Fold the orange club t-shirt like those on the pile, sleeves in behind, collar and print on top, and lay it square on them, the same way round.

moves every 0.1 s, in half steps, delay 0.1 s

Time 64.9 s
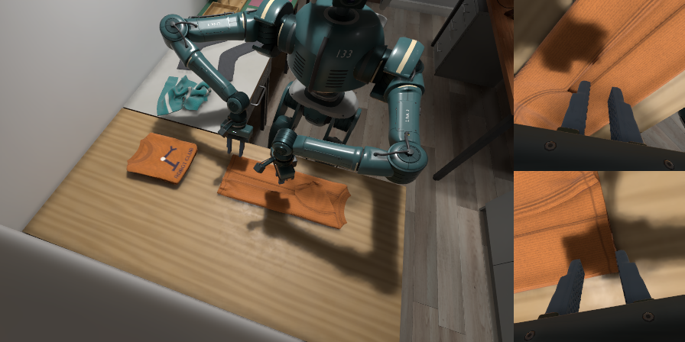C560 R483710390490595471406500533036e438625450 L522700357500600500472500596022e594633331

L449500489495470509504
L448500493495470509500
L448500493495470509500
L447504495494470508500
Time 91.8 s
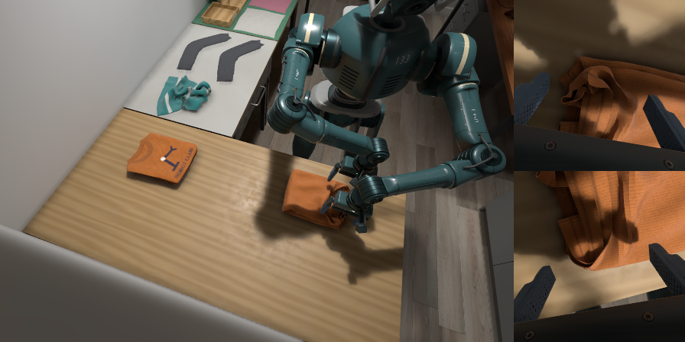C560 R583710356486599499406487532105e523628366 L572710325486599500406487532105e654646340

R477498496489500488500 L486498514504500483500
R477498496489500485500 L484498516504500480500
R477498496487500484500 L484498516505500478500
R480498496487500484500 L486498514502500479500
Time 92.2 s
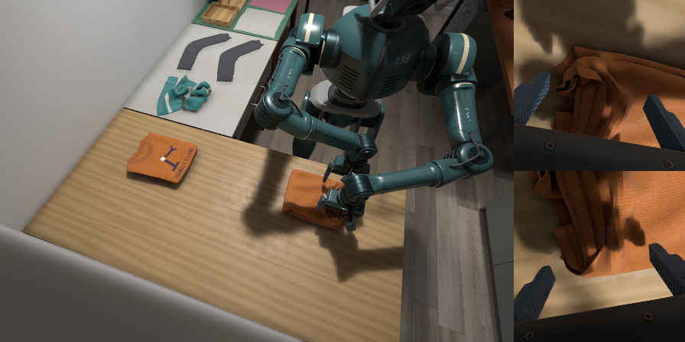C560 R579710355495599491406498533105e513627369 L569709328499600503406498533105e644644341

R483500496487500484500 L487500512502500479500
R485506496489502485500 L488504511501500480500
R485510496492502485500 L491510511503500481500
R488512498493500486500 L495514509501498483500
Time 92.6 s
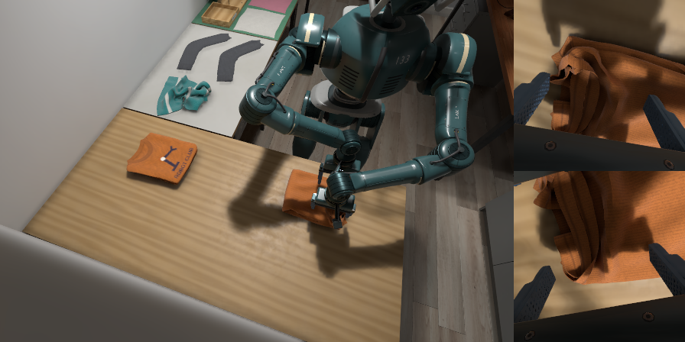C560 R575710354506598482406512533105e503628374 L566709331514599505406512533105e632643343

R491514498493500489500 L495514506502498486500
R494514498495500491500 L495512506499500489500
R496512499495500491500 L499512504499500492500
R500508500 L502508501500500494500
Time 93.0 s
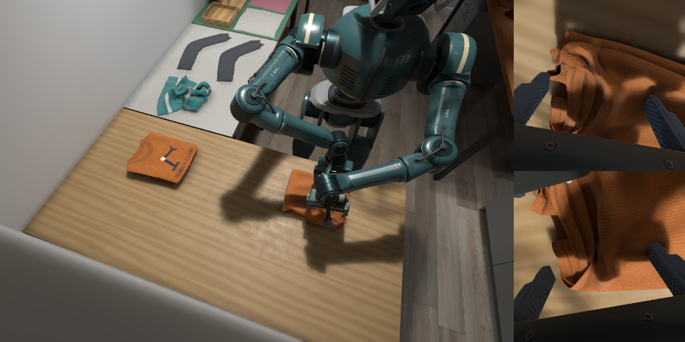C560 R573713354515596477408522532105e497631377 L565712333525597506408522532105e624644346

R507504498 L505504497
R509502495498500499500 L509502495498500499500
R511502496 L512502495498500499500
R511502496 L511502496
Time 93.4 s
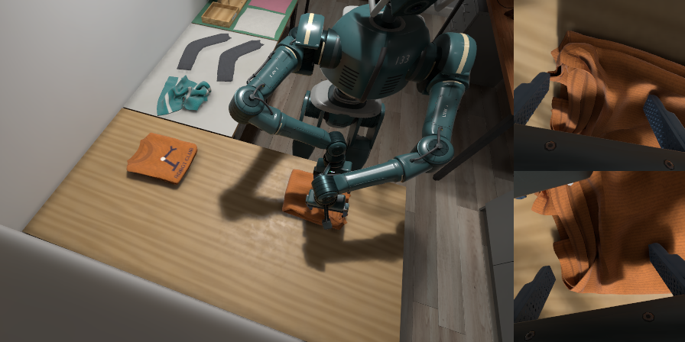C560 R574714353517596476408524532105e497632378 L566713332528596506408525532105e623645346

R514502496 L513502497
R515502494 L515500494
R518500494 L518500494
R521500494 L519500493
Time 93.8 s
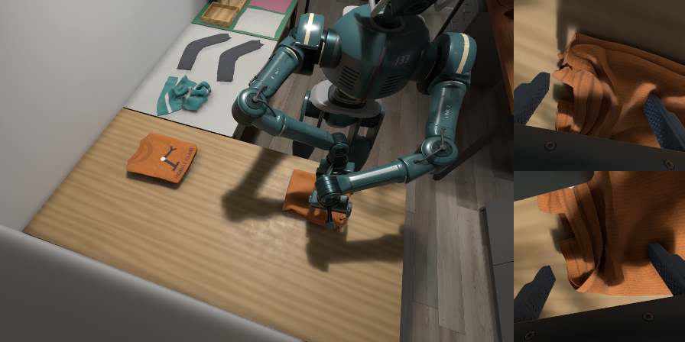C560 R577715352517595476409525532105e499633376 L569714331528596505409525532105e626645345

R521500494500500497500 L521502494
R522500492 L522500492
R525500492 L525500492
R528500492 L526500491
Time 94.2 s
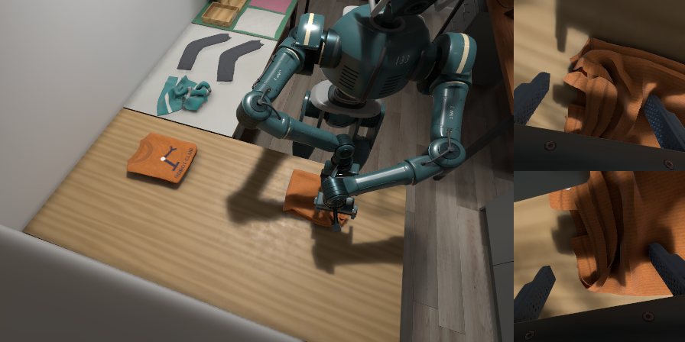C560 R581715351519595476409526532105e502634374 L573714330528596505409525532105e630645343

R529502490 L528502492
R527502489 L528502492
R528500492 L529502490
R528500492 L527500489
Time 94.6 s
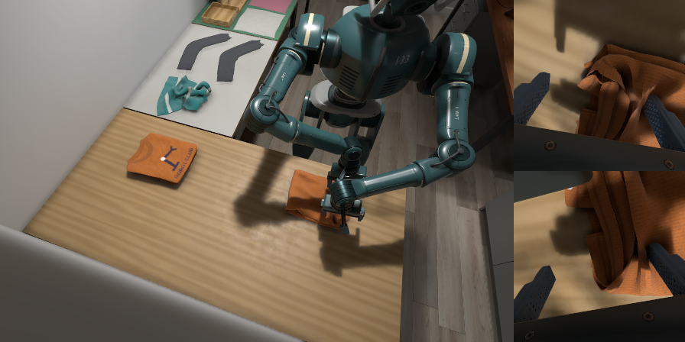C560 R587715349518595475409526532105e508635372 L579714328528596505409525532105e635644342

R528502492 L527502489
R526504491 L528502492
R526504491 L528504492
R527502489 L528504492
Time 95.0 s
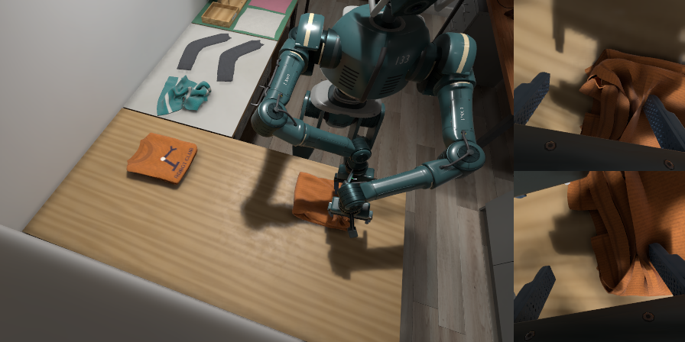C560 R592715347518595475409526532105e513636369 L585715326528596505409525532105e641644341

R529502490 L528504492
R528502492 L526502491
R525502492e526500493 L525500492
R526500491e529498493 L526500491
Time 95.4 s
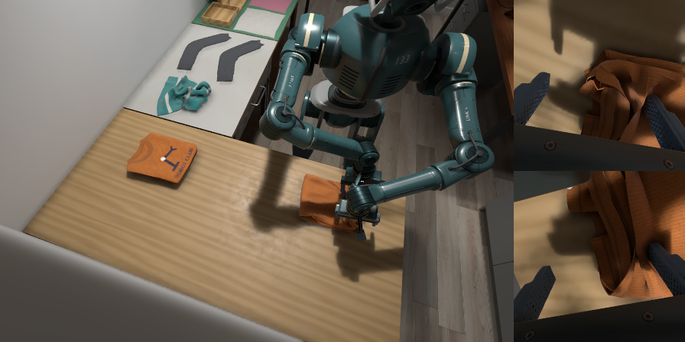C560 R598716345518595475409526532105e519638368 L590715324528596505409525532105e646644340

R528500492 L528500492
R528500492 L528500492
R522498492 L522498492
R515496494 L515496494
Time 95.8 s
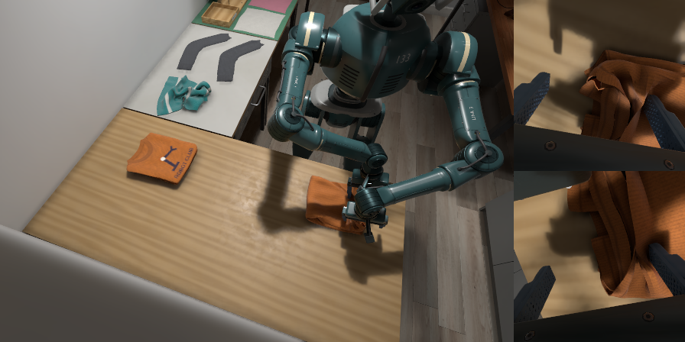C560 R603716343518595475409526532105e525638366 L595715322528596505409525532105e651643340

R508494496 L510494498
R504488498502500501500 L504488498
R501482498500500503500 L501482498
R501476498500500503500 L501476498500500503500
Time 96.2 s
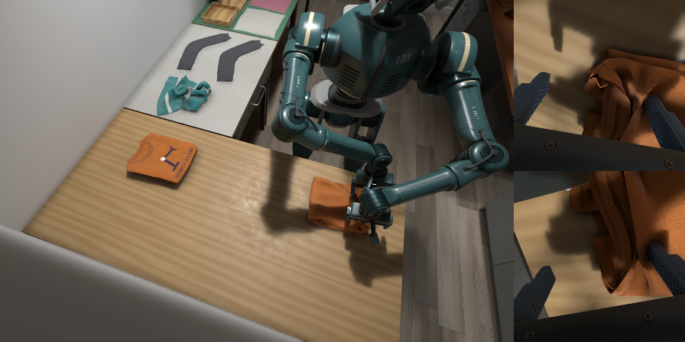C560 R606715342518595476409525532105e527637366 L598714321528596505409525532105e653642340

R502472501502500504500 L501472498502500504500
R502470501502500504500 L501470498502500504500
R502472501502500504500 L500472500502500504500
R500472500 L500472500
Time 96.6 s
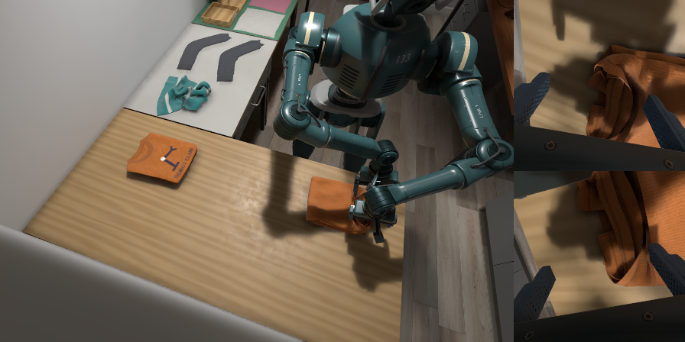C560 R606709342515596476408523532105e528633365 L598708321526596506408523532105e655639339

R501474498500500503500 L500474500502500504500
R500484500 L500484500
hold
hold
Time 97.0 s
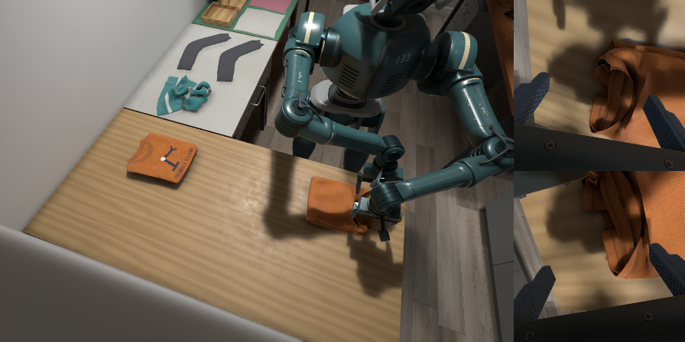C560 R606704342514596477408521532105e528630365 L598703321524597506408520532105e657637339

hold
R487498503501500498497 L499498502498500499497
R476496506500500497494 L499496502498500499493
R469494508500500494500 L497496500500500500500
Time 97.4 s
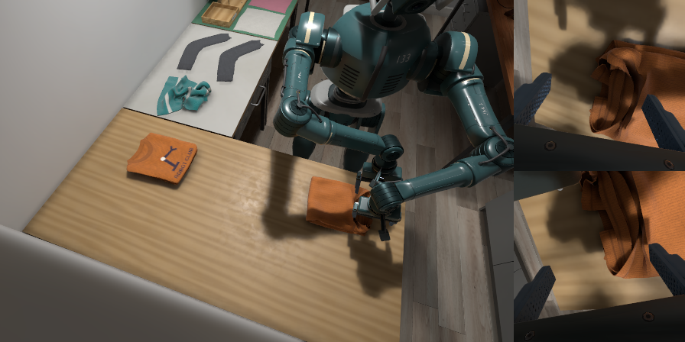C560 R605704342514596477408521532105e527630365 L598703321524597506408521532098e657637339

R469494508500500494490 L497496500502500501495
R465492510500498494500 L496496502500500503500
R463492510501498493495 L493494502500500503495
R458494509499498492500 L493494502500500503500
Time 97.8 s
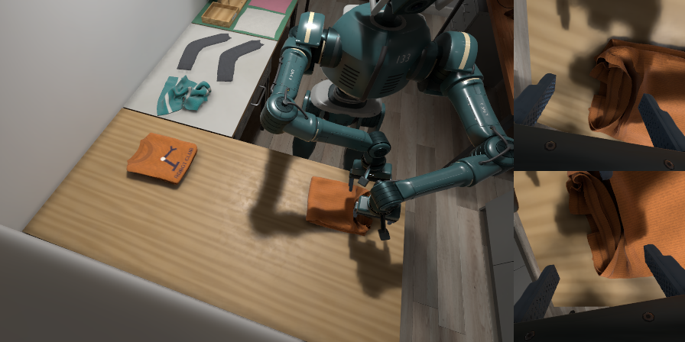C560 R599702344518596477408525532095e518629367 L598702321523597506407520532093e657636339

R455494510499498492495 L490496502499500504493
R454494511501498490500 L489498504
R453494510499498489496 L489498504499500504493
R450496510499498489500 L486498504499500504500
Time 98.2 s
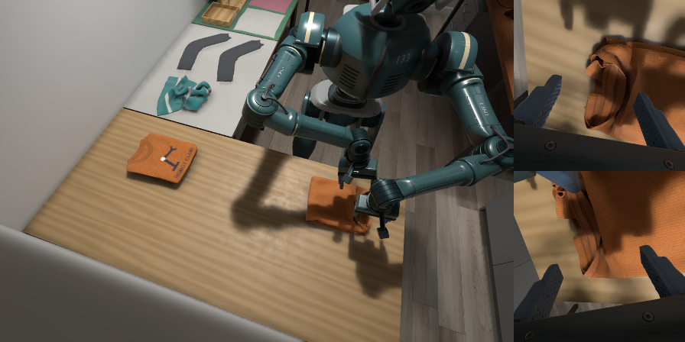C560 R589701347526594477410532530083e506629372 L596701322520598506407517532077e657636339

R448498509500498487495 L486498504499500504492
R445500509500498487500 L485498506499500504500
R444500508499496486495 L484500507499500504490
R441502505500494482500e434504562 L481502510499500507500
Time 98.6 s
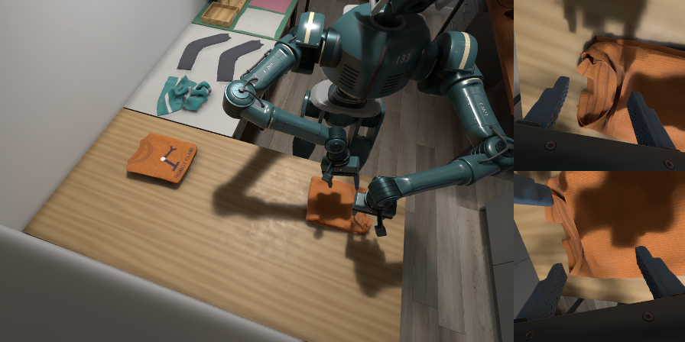C560 R578700349535591477413541529074e491631382 L593701323517598505406514532062e657636339

R438504503501494480495e435500568 L477504515499502507487
R435504500501492480500e439504572 L473506517498502509500
R434504497502492479496 L470506520498500509487
R439508495502492479500 L471508522498500509500
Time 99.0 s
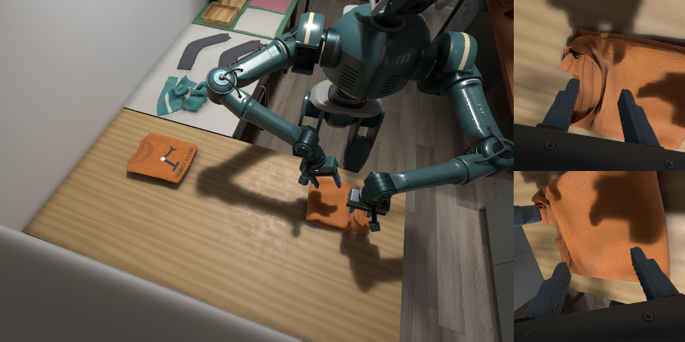C560 R566701350547585479418552525068e478631396 L588701326512599504406510533044e655637339

R443508494500492479496 L472508524498500506491
R451508496497494482500 L474508522498500506500
R457508498499496483497 L475508521498500506494
R466508500497498485500 L482510519498500506500
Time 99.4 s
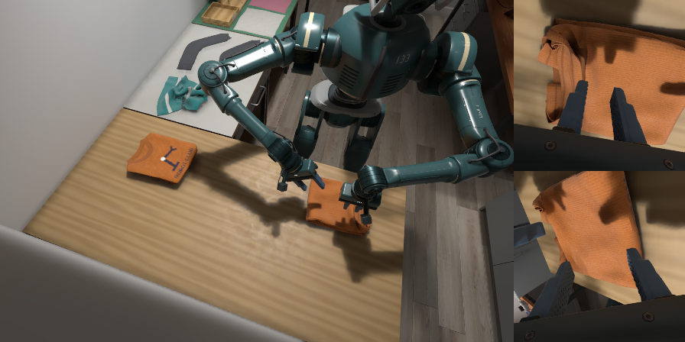C560 R553702349562576481427565521057e470636409 L582703331507600503406505533023e653639339

R473510501496498486500 L486512517499500504495
R476514501496498489500 L487514515499500504500
R477516502497500487496 L487514515499500504497
R480516502499500489500 L488516514
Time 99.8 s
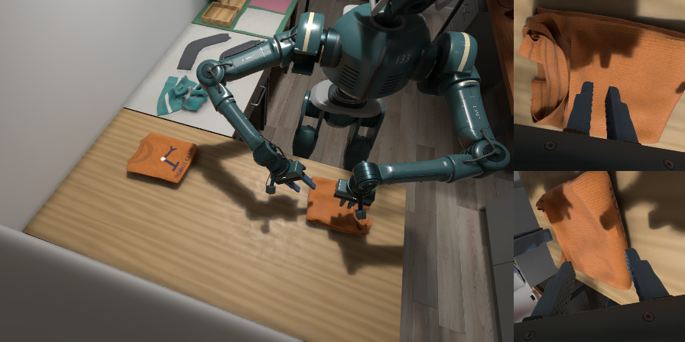C560 R547705349570569481433572519053e468640416 L579706335503600502406502533012e652641340

R483516501498500490500 L491518514499500502497e494502500
R487514500496500492500 L493518512499500502500
R487516500496500492500 L494518510499500502500
R490514499498500493500 L495518512499500502500
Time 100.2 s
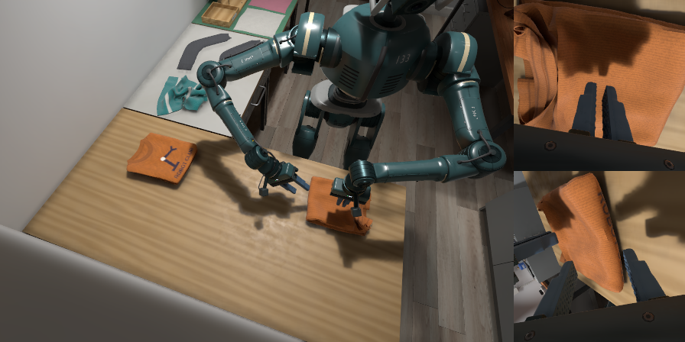C560 R544708349574564479439577518053e468644419 L577709337502600501405501532009e651642340

R492516501498500493497 L497516510
R497512500 L498514509499500502500
R497512500498500496500 L498512506499500502503
R500506500 L499508504500500500503
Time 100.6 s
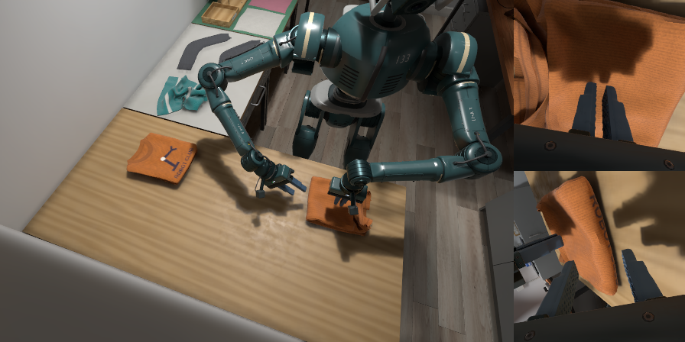C560 R543711350577560478442580516050e468647421 L576712339501600500405501533009e651644340

L499504502500500500496
hold
hold
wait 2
L501506498
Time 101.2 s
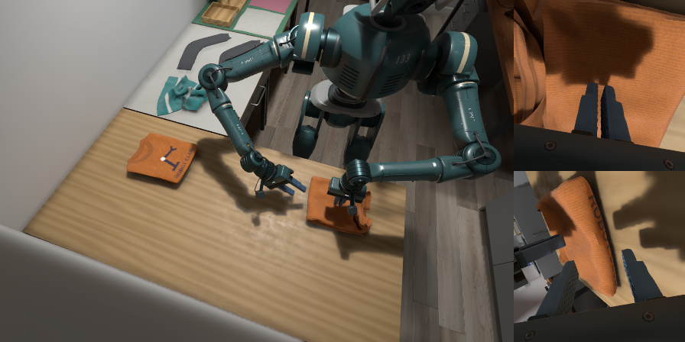C560 R543711350578559478443581516050e468648421 L576714340500600500405501532006e650645340

L503512500502502501500
L502516501
L500518500
L500518500
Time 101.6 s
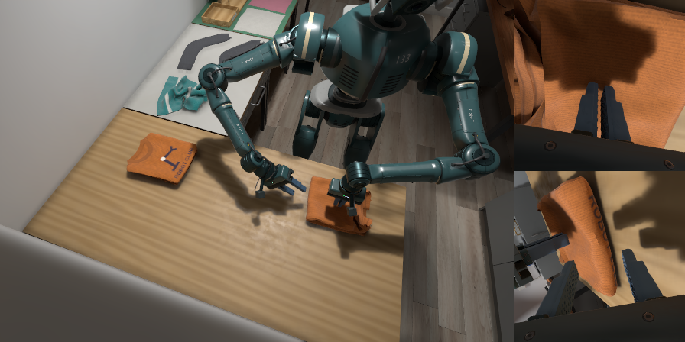C560 R543711350578559478443581516050e468648421 L576716340500600501406500533006e651646341

L500516500
hold
hold
hold
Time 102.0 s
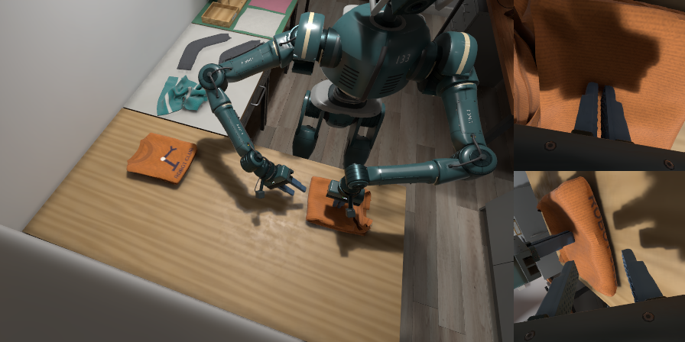C560 R543711350578559478443581516050e468648421 L576719340500600500406500533006e650647341

hold
L500502500
hold
L500504500
hold
L500504500
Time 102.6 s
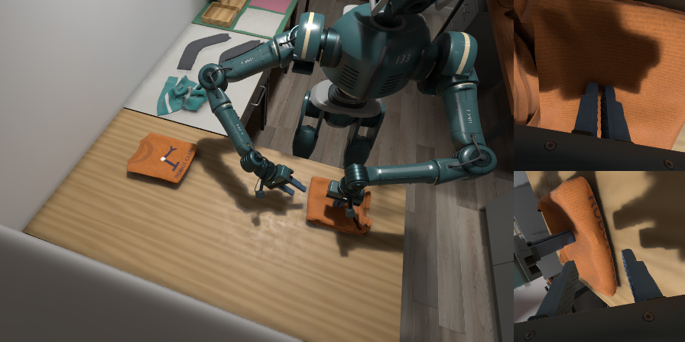C560 R543711350578559478443581516050e468648421 L576719340500600500406500533006e650648341

hold
L500502500
L500502500
hold
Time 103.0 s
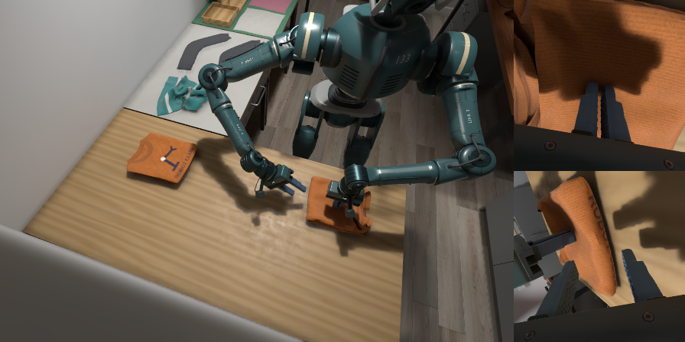C560 R543711350578559478443581516050e468648421 L576720340500600500406500533006e650648341

L500504500
hold
hold
hold
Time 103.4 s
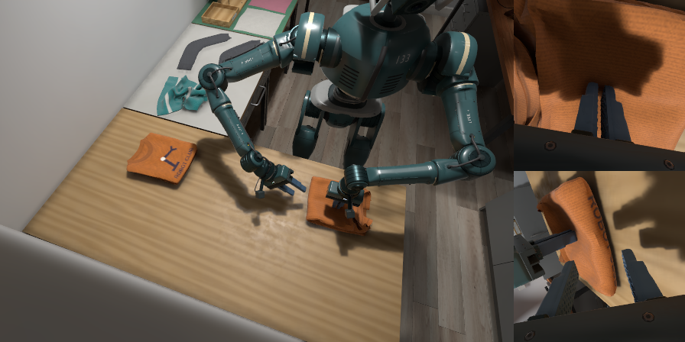C560 R543711350578559478443581516050e468648421 L576720340500600500406500533006e650648341

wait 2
R501502498 L500502500
R504506498
R507508498
R507510498e504514498
R508510496e504514498
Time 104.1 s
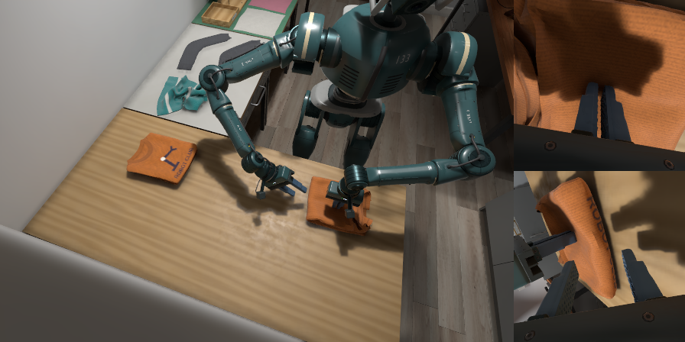C560 R544712349578559478443581516050e468648421 L576720340500600500406500533006e650648341

R507510498e504514498 L500502500
R508508496
R508508499
R510506498
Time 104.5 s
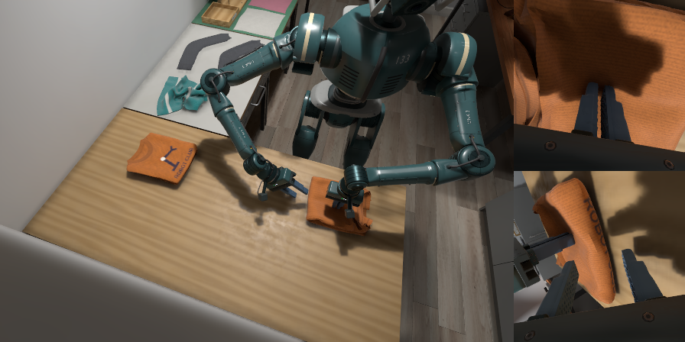C560 R545714349578559478443581516050e469651420 L576720340500600500406500533006e650649341

R510506498
R511506496 L500502500
R511504496
R511504496
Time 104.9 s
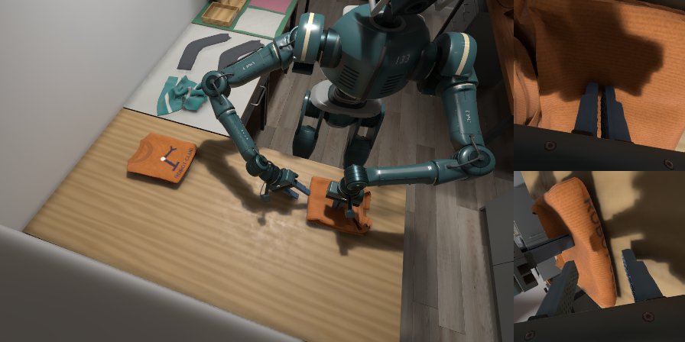C560 R547716348578559478443581516050e470652419 L576720340500600500406500533006e650649341

R511502496
R511502496 L500502500
R511502496
R510502498
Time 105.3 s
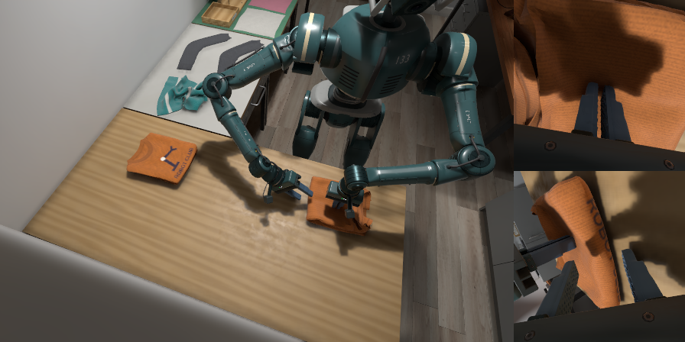C560 R550716347578559478443581516050e471653417 L576721340500600500406500533006e650649341

R510500498
R511500496
R511500496 L500502500
R511500496
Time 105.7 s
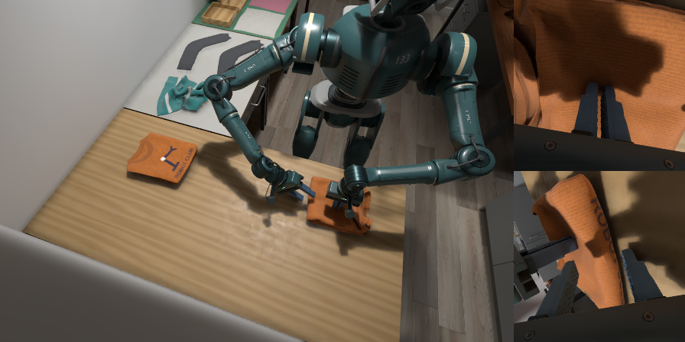C560 R552716347578559478443581516050e472653415 L576721340500600500406500533006e650649341

R513500497
R513500497
R513500497
R511500496
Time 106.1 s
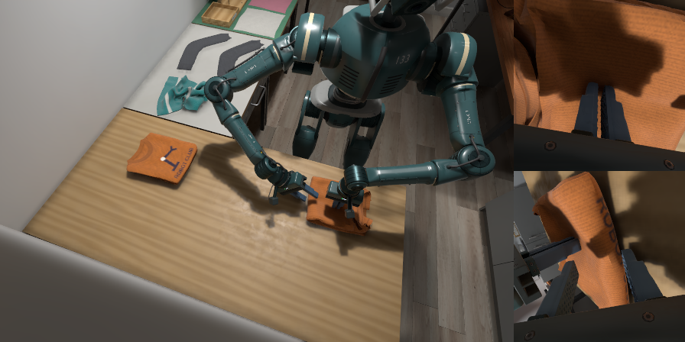C560 R554716346578559478443581516050e472654414 L576721340500600500406500533006e650649341

R511500496
R511500496
R513500497
R511500496
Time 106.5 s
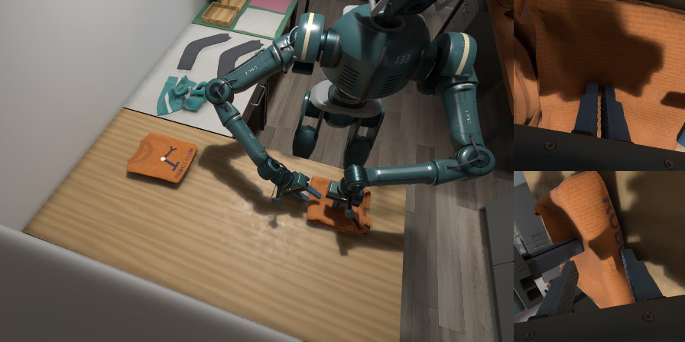C560 R557716345578559478443581516050e473654412 L576721340500600500406500533006e650649341

R510500498
R510500498
R508500499
R504500498
